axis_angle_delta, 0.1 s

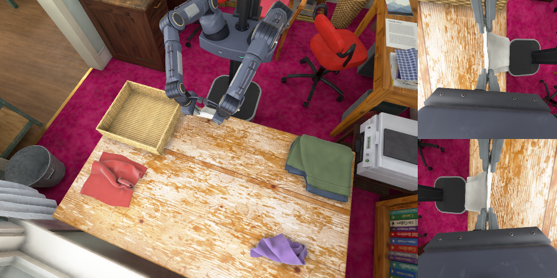R 622 -57 919, -19 31 -93, 98 13 -16, 5. L 621 46 918, -19 -32 -93, -98 13 16, 5. Base. Camera 1133 221 1837, -38 -17 -91, -33 94 -4

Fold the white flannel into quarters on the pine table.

right position: 1.5 -0.1 -1.5; rotation: -0.01 -1.00 0.01 4.4; gripper: 0.0
left position: 1.5 0.0 -1.5; rotation: 0.00 -1.00 -0.03 4.5; gripper: 0.0
base: 0.0 0.0 0.0
